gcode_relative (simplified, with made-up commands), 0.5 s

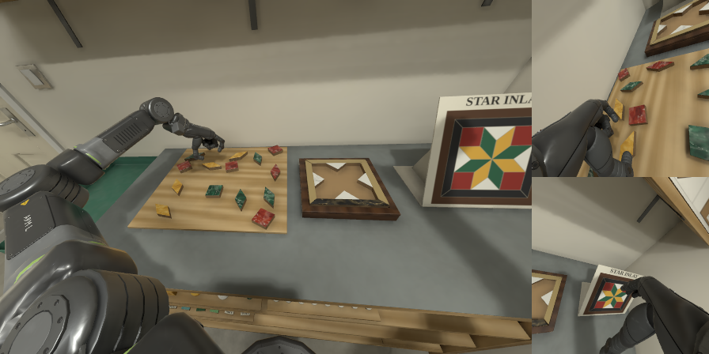R 599 -116 1229, 0 0 -100, 100 0 0, 96, tips 15 -12 123, 21 106 124, 4 106 125, -13 107 122, -28 104 102. L 449 572 924, 0 0 -100, -96 28 0, 37, tips 15 -11 113, 15 -82 113, 7 -44 74, -9 -40 66, -21 -39 59. Base. Head 36 35. Camera 134 54 1291, 58 48 -66, 58 -81 -8

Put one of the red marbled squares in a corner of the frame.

T2 G91 G1 X-40.3 Y103.4 Z-31.7 A0.2 B-0.2 C-2.0 S37.0
